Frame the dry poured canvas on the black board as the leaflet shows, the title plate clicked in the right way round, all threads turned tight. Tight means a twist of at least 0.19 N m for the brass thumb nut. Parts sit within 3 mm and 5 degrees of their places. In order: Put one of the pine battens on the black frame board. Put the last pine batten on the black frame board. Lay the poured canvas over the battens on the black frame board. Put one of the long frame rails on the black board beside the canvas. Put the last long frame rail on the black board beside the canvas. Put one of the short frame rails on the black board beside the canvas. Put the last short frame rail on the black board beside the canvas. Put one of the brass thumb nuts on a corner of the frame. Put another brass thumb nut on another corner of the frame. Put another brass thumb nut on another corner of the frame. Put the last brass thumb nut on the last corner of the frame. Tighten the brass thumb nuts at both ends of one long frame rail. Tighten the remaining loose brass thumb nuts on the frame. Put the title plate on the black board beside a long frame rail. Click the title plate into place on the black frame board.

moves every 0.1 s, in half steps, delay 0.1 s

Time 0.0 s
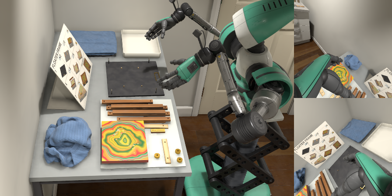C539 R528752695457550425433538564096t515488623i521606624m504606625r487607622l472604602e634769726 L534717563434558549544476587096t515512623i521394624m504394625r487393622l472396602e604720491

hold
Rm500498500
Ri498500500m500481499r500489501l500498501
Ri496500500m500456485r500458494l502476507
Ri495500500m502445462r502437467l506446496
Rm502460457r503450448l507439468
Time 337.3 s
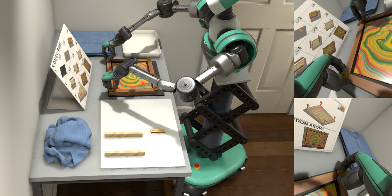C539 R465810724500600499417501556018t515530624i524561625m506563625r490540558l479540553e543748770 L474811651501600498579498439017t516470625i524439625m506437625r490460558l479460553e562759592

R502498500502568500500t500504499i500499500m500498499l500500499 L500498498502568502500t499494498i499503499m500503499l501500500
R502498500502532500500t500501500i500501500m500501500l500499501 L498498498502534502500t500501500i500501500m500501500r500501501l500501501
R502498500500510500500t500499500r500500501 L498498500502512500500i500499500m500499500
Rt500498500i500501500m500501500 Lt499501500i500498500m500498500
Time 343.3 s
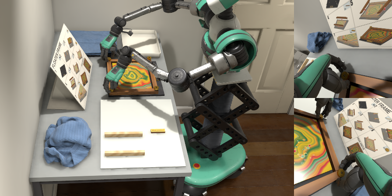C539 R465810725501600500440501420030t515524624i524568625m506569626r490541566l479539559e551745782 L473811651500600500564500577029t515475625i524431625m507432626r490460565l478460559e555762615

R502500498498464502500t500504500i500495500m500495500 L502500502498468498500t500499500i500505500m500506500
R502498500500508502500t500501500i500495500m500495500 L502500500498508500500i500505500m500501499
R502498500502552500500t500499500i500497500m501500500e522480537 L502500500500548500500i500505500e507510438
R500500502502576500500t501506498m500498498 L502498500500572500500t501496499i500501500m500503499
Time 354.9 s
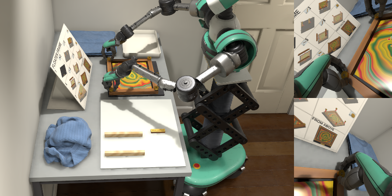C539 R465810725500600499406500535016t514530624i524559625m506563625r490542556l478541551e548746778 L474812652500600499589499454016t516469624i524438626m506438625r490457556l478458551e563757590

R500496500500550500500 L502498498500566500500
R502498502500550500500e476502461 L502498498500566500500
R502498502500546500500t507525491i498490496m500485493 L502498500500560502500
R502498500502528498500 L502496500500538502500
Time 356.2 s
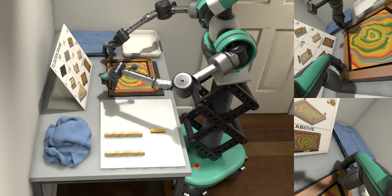C539 R464810725500600500431501572016t514530624i525559625m507563626r490543556l478541551e542748767 L474812651500600499548499412016t516469624i524438626m506437626r490457556l478458551e559757595

hold
hold
R502494500500518500500 L502496498500522500500
R502494500500534500500 L502496498500540500500
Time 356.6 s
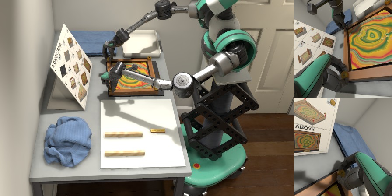C539 R465810725500600499431501572016t516531624i525559625m506563626r490543556l478541551e542748767 L474812651500600499548499412016t515469624i524438626m506437626r490457556l478458551e559757595

R502494500500538500500t507524491i496488496 L502496498500530500500
R502496500500536500500
R502494500500524500500
Lt501478492i498513495m500514494
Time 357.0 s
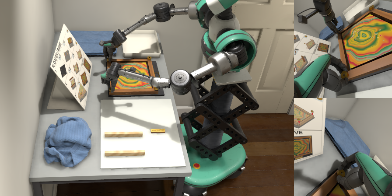C539 R464810725500600499451501587016t516531624i524560625m505563625r490543556l478541551e540750761 L474812651500600499531499405016t514468624i524438626m506437626r490457556l478458551e557756600

hold
hold
R504496499500488502500 L502494498500486500500e506494485
R504496499500474502500t506519494i498491497m500488495 L502494498500474500500t501483495i498509497m500511496
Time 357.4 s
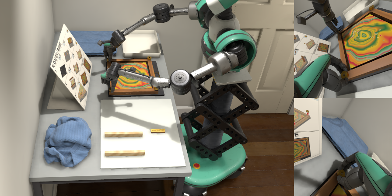C539 R464810725501600499454501589016t516530624i524560625m505563625r490543556l478541551e539750759 L474812651500600499531499405016t514468624i525439625m506437626r490457556l478458551e557756600

R504494499500468500500t502506498i499497499m500496498 L502494498500468500500t501494499i499503499m500504499
R504496499500470500500t499499500i500501500m500501500 L502496500500468500500t501500500i500499500m499500500
R502496500500476500500t498499500m500502500 L502496498500474500500t501501500i500498500m500499500
R502496500500482500500t498498500i500501500m500502500 L502496498500482500500t501501499i500498500m500499499
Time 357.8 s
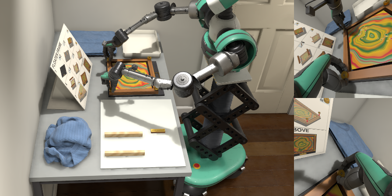C539 R465810725500600499437501577018t518530624i524561626m505564626r490543556l478541551e542749765 L474811651500600499550499413018t513470624i525438626m506436626r490457556l478458551e560756595

R502498500500490500500t499498500i500501500m500502500 L500498500500488500500t500502499i500498499m500498499
R502500500500494500500t499495500i500506500m500505500r500499501l500499501 Lt500505500i499495500m500495499r500501502l500501501
Ri499508499m501504500r500499502 L502500500500498500500t501505501i499494500r500503503l501503503
Rr500500505l500499504 Li499496500m500497500r500502506l501503504
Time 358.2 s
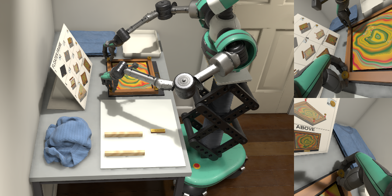C539 R465810725500600499430500571024t516527624i524564626m505567626r490542556l478541551e543749767 L474811651500600500558500418024t514472623i525434625m506432626r490458556l478458551e560756593

R500498500i500502500r500499504l501499504 Lr500501504l501501505
Rr500499507l501499506 Lr500500503l500500504
Lm500501500r500500502l500500502
Rr500499504l500500504 Lr500500502l500500502
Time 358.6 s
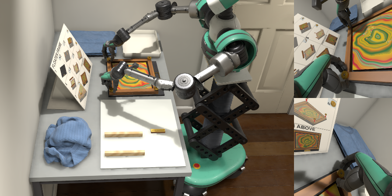C539 R465810725500600499429500571032t515524624i524570625m506570626r490541562l478540556e543749768 L474811651500600500558500419031t515476624i524430625m506430626r490460562l479461556e561756593

R500500500r500500502 L498500500r500500502
Rr500500501 L498500502r500500502l500500502
L500500502r500500502
R500500500
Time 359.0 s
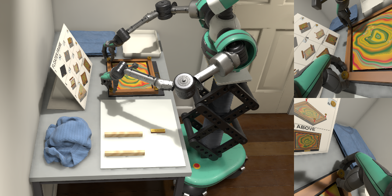C539 R465810725500600499429500571031t515523624i524570626m506570626r490540566l478539560e543749768 L474811651500600500558500419031t515476624i524430625m506430625r490460564l478461558e560756593

hold
hold
L500498500498464500500
L500498500498428500500
L500496500500414500500
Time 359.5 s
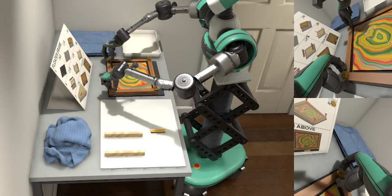C539 R465810725500600499429501571031t515523624i524570626m506570626r490541566l478539560e543749767 L474812651500600499566499425031t515476624i524430625m506430625r490460566l478461559e561756592

L500496502502414500500
L500498502500412500500
L500500502500408500500
L498498502500404500500
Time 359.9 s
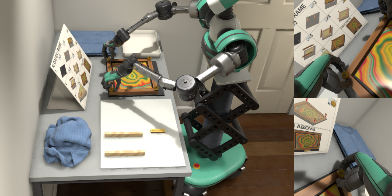C539 R465810725500600499429500571031t515523624i524570626m506570626r490541566l478539560e543749767 L474811651501600499596499471031t515476624i524430625m506430625r490460566l478461559e562757591

L498496502498404500500
L500498502498404500500
L500500502500404498500
L500502500500406498500
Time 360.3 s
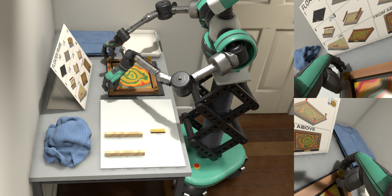C539 R465810725500600499429500571031t515523624i524570626m506570626r490541566l478539560e543749767 L474810651499600500587501549031t515476624i524430625m506430625r490460566l478461559e558760604

L502500502498406498500
L504500501498430498500
L505500503500468498500
L502500500500492498500
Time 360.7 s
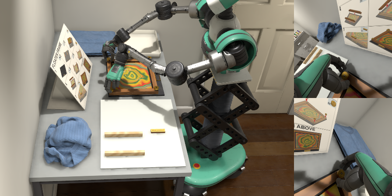C539 R465810725500600499429501571031t515523624i524570626m506570626r490541566l478539560e542749767 L473810651499600499541501591031t515476624i524430625m506430625r490460566l478461559e553759624

hold
hold
L502502502
R502500502i500499500m500498499 L502506502t500499500m500501500
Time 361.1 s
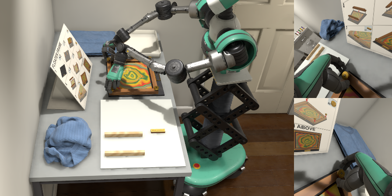C539 R465810724500600499429500571031t515523624i524570626m506570626r490541566l478539560e543749767 L474810651500600499538501592031t515476624i524430625m506430625r490460566l478461559e553758625

Rt500504500i500494500m500494499 L500506500t500495500i500505500m500505500e497496496
Re498494502 Lt500495500
R500500500500498500500t500504500i500494500m500495500 L500502498500502500500t500495500i500505500m500505500
Rt500504500i500494499m500496500 Lt500495500i500505500m500505500
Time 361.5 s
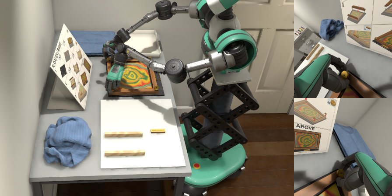C539 R465810725500600500429500571024t515526624i524565626m506565625r490541566l478539560e542749768 L474811652500600499538501592024t515473625i524433625m506434626r490460566l478461559e552758625

Ri500494500m500496500 L502502500t500495500i500505500m500501500
Rt500504499i499497499m500498499 Lt500499499i500505500
Rt501513496i498493497m500494497r500500498l501500498 L502502500500518500500t500493498i499502499m500505498
Rt502522492i498489495m500490495r500500497 L502502500500544500500t501484495i498506497m500510496r500499498l501500498
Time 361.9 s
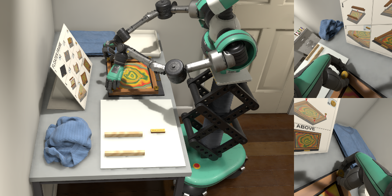C539 R465810725500600499429500570020t516528625i524562626m506563626r490541566l478539560e542748768 L474811651500600499539501592020t515471625i524437626m506435626r490460566l478461559e552758624

Rt502524491i498488495m500489495l501500497 L502500500500562500500t502475492i498511496m500514495r500500497
Ri498487496m499488495r500500497 L500500500500568500500t501474491i498512496m500514494l501499497
Rt501523492r500500497l501500498 L500500500500570500500r500500497
Rl501500498 L502500500500570500500t498475490r500500497l500500498e518496433
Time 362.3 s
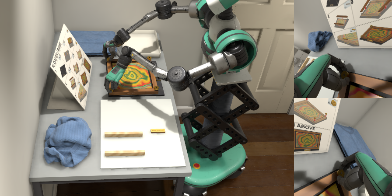C539 R465810725500600499429500570017t516530624i524561625m507562625r490540563l479540557e542748768 L474811651500600499568501573016t518469624i524438625m506438625r491460563l479461557e555761611

Rr500500497l500500498 L502498500500550500500l500500498
L500498500500522502500r500500497l500500498
Rr500501497l500500498
L500498500502500500500t497476491r499499497l500499498
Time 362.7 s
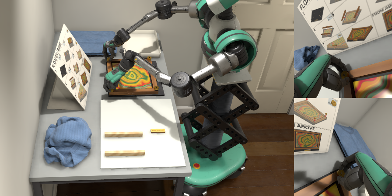C539 R465810725500600499429500570017t516530624i524561625m505562625r490540559l479540554e542748768 L474812652500600499592501539016t518469624i524438625m506438625r491460560l479460554e558760602

Rr500501498l500501498
L500498500500500500500
L500498502500518500500r500499499l500499498
Rr499501499l500501499 L500498502500544500500
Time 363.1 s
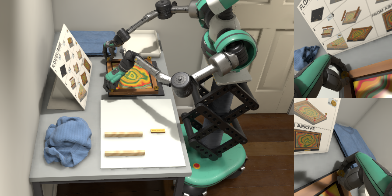C539 R465810725500600499429500570017t516530624i524561625m505562625r490541557l478540552e542748768 L474812651500600499592500539016t518469624i524438625m506438625r490459557l478459552e558760601

L502498500500560500500
L502498500500564500500t496476490r500498499e516488457
L502498500500564500500
L502498500502566502500
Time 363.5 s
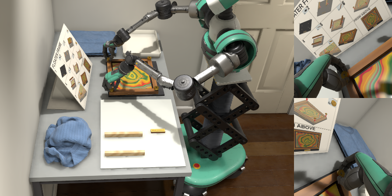C539 R465810725500600500429500570017t516530624i524561625m505562625r490542556l478541551e542748768 L474812651500600499600500501016t517469624i524438625m506438625r490458556l478458551e561759594

L500498500502548502500
L500498500502522500500
L500496500500506500500
Lt495476491m499512495
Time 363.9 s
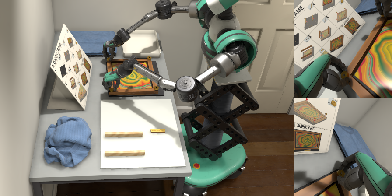C539 R465810725500600499429500570017t516530624i524561625m505562625r490542556l478541551e542748768 L474812652500600499595500468016t518469624i524438625m506438625r490457556l478458551e563758590

hold
L500498500500518500500
L500498500500544500500
L500498498500560500500t494476491
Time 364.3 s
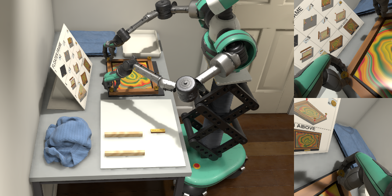C539 R465810725500600499429500570017t516530624i524561625m505562625r490542556l478541551e542748768 L474812652500600499593500462016t517469624i524438625m505438625r490457556l478458551e563757590

L500498498500566500500
L500498498500566500500
L500498498502566500500
L500496498502550500500t492476490i499511496
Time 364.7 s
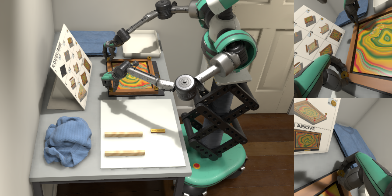C539 R465810725500600499429500570017t516530624i524561625m505562625r490542556l478541551e542748768 L474812651500600499571499429016t518469624i523438625m505438625r490457556l478458551e561756592

L502496500500524500500
Lt489476490
L500498500500502500500
Rt500523492r500501499 Lt488477491
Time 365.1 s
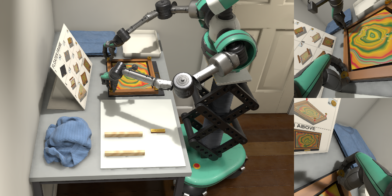C539 R465810725500600499429500570017t516530624i524561625m505562625r490542556l478541551e542748768 L474812651500600499549499413015t519468624i525438625m505438625r490457556l478458551e559757595

hold
L500498498500514500500
L500498498500534500500
L498498498500536500500
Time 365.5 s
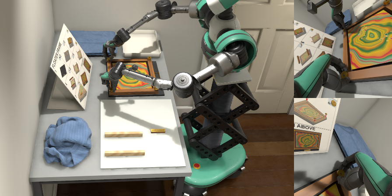C539 R465810725500600499429500570017t516530624i524561625m505562625r490543556l478541551e542748768 L474812651500600499545499411015t519468624i525439625m505438625r490457556l478458551e559757596

Lt488477490i498508497m501513494
hold
hold
hold
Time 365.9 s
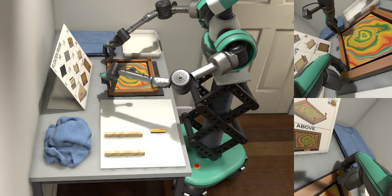C539 R465810725500600499429500570017t515530624i524561625m505562625r490543556l478541551e542748768 L474812651500600499531500405014t519467624i524439624m505437626r490457556l478458551e557756600

hold
L502498500500500500500
L502498500500490500500e504494485
Rt500518495i498491497m500492497 L502498500500476500500t495484494i499506498m501510496
Rt500506499i500497499m500497499 L502496500500470500500t497494499i500502500m500504499
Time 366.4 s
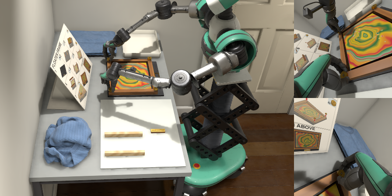C539 R465810725500600499429500570017t515530624i524561625m505562625r490543556l478541551e542748768 L474812651500600499535500406014t518467624i524440624m505437626r490457556l478458551e557756599

R500498498500502500500t500499500i500501500m500501500 L502498500500470498500t501500500i500499500m499500500
Ri500501500m500501500 L502498500500478498500t501501500i500498500m499500500
R500500500t500499500i500502500m500502500 L502498500500484500500t502501500i500498500m500499500
Rt500498500i500502500m500502500 L500500500500490500500t501502500i500497500m500499500
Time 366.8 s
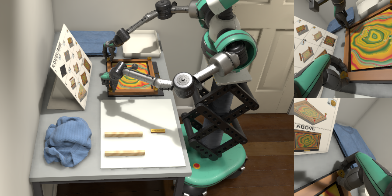C539 R465810725500600499430501571021t515528624i524562626m505563625r490543556l478541551e542748768 L474812651500600499554499416017t518469624i525438625m504434626r490457556l478458551e560756594

Rt500495500i500507500m500505500r500499501l500499501 L500500498500494500500t500506500i500494500m501495499r500501501l500501501
Rr500499502l501498503 Lt498506500i499494501r500501502
Rt500498500m501504500r500500505l501498505 Lt497505500m502497499r500502506l501502505
Rr500499504 Lr500501504l501501504
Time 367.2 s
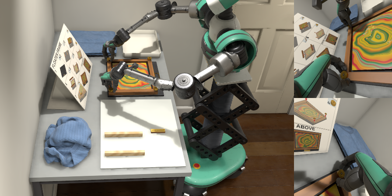C539 R465810725500600499430500571028t515524624i524567626m505567625r490542556l478541552e542748768 L474812651500600499558500419025t519472624i525433625m505431626r490457556l478459551e560756593

Rr500499507 Lt498501500r500501507l501501506
Rl500500502 Lt499502500i500499500r500501505
Rr500499504 L498496502r500501503l500501503
Rr500500502l500500502 L496494503r500500502
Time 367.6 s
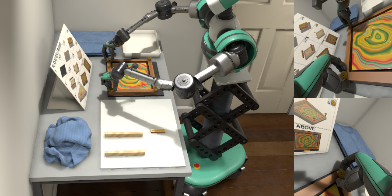C539 R465810725500600499430500571032t515523624i524570626m506570625r490541564l478539556e542748768 L474812651500600499558500419031t516476624i524431626m507430625r490459564l479461558e560756593

L496496501l500500501
Rl501500502
hold
hold
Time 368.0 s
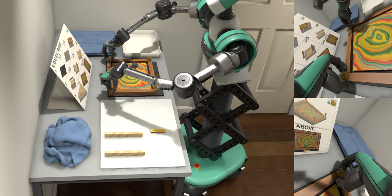C539 R465810725500600499430500571032t515523624i524570626m506570625r490541566l478539558e542748768 L473811651500600499558500419032t515477624i524430626m507430625r490460566l479461559e560755594

L500500500500464500500t500499500
L500500498498428500500e516502473
L502498500500416500500
L502498502500414500500
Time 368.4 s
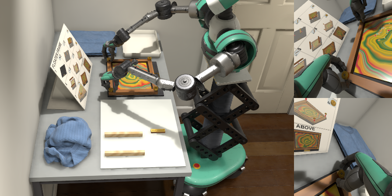C539 R465810725500600499430501571032t515523624i524570626m506570625r490541566l479539559e542748768 L473811651500600499582499443032t515477624i524430626m507430625r490459566l479461559e562755591

L500500502500412500500
L498500502500408500500
L500500502500404500500
L500500502500404500500
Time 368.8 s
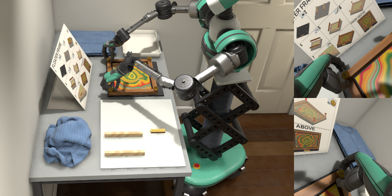C539 R465810725500600499430500571032t515523624i524570626m506570625r490541566l479539559e542748768 L473811651500600500600500506032t516476624i524430626m507430625r490459566l479461559e561758593

L500502502500404498500e471504577
L500502502498406498500
L500500500498406498500
L502502500498404498500
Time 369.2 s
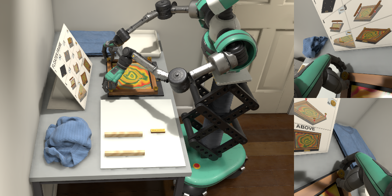C539 R465810725500600499430500571032t515523624i524570626m506570625r490541566l479539559e542748768 L473811651499600500572501570032t516476624i524430626m507430625r490459566l479461559e556760609

L504502501498428498500
L505500503500468498500
L504500499
R502498498 L504500497500500498500
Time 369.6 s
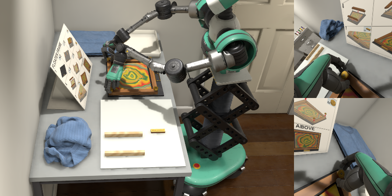C539 R465810725500600499430501571032t515523624i524570626m506570625r490541566l479539559e542748768 L473811651499600499538501592032t516476624i524430626m507430625r490459566l479461559e552758625

L502500500
L500502502
Ri500499500 L500504502i500502500
R502498500t500505500i500494500m500495500 Lt499495500i500506500m500505500
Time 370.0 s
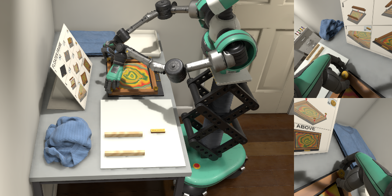C539 R465810725500600499430500571032t515523624i524570626m506570625r490541566l479539559e542748768 L473811651500600499538501593032t516476624i524430626m507430625r490459566l479461559e552758626

R502498498500498500500 L500502500500502500500i500506500
Ri500494500m500495500 Lt500495500i500506500m500505500
R500500500t500504500i500494500m500495500 L502502498t500495500i500507500m500505500
Rt500504500i500496500m500495500 L502502498500502500500t500495500i500501499m500505500
